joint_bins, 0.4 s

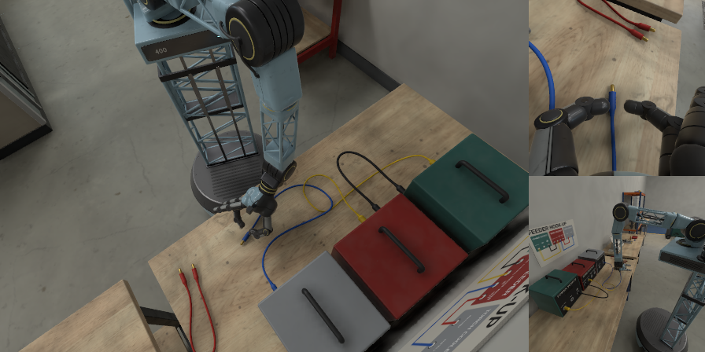R joints -27 75 -4 107 80 -41 84, 646 46 907, 38 -58 -72, -76 -64 11, 21, tips 0 -23 157, 30 125 157, 0 21 160, -30 124 157. Torso joints 835. Base. Camera 1019 142 1952, -47 1 -88, 22 97 -11

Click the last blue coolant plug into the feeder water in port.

128 129 128 127 128 128 128 35 128 128 128 128 128 128 128 128 128 128 128 128 128 128 128 128
